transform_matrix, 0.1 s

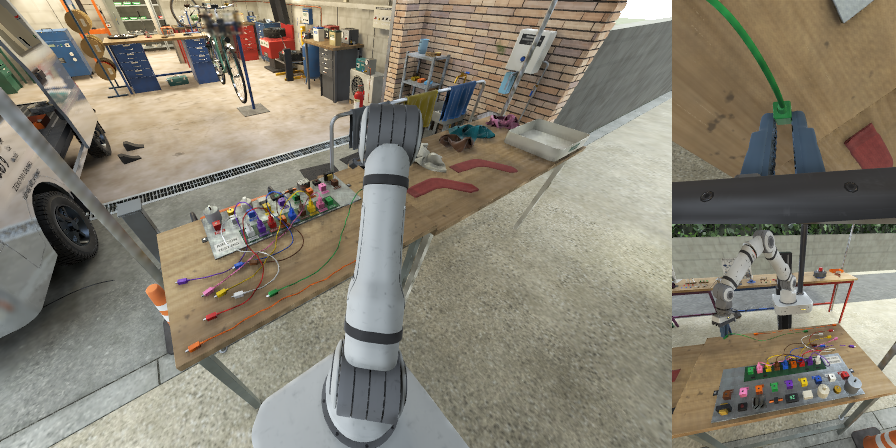R 553 -454 148, 11 -26 -96, 85 -48 23, 12. Base. Camera -7 105 708, 60 -39 -70, -54 -84 0
matrix: 0.522 0.846 0.114 0.553 0.838 -0.482 -0.256 -0.454 -0.162 0.229 -0.960 0.148; gripper: 0.012
base: 0.000 0.000 0.000

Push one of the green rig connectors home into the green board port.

matrix: 0.597 0.782 0.178 0.585 0.802 -0.581 -0.140 -0.430 -0.006 0.227 -0.974 0.154; gripper: 0.000
